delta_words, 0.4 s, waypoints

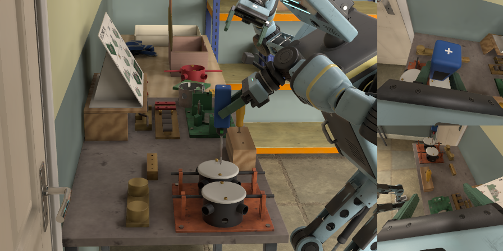R 192 460 2009, -31 64 -70, -92 -40 4, 110. L 102 541 1491, -78 62 5, 6 1 100, 42. Camera 1630, 1 37 93, 100 -2 0

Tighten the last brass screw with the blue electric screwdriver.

R right 0 L left 8 away 60 cw 13 close 11
